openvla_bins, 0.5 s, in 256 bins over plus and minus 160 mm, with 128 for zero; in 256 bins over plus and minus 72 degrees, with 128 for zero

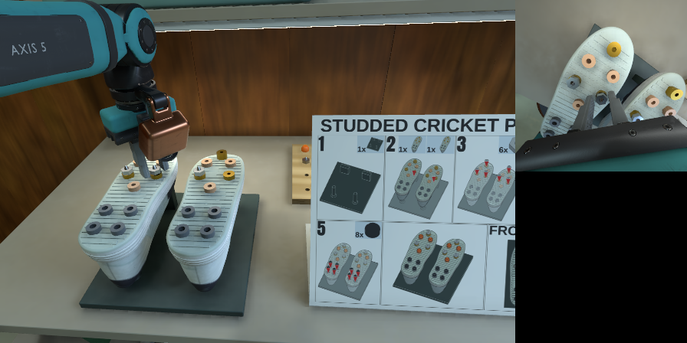R -188 -9 600, 5 83 55, 76 -39 52, 26. Base. Camera 478, -5 -83 -55

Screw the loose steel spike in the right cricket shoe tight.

128 128 128 124 43 71 61 128 128 128
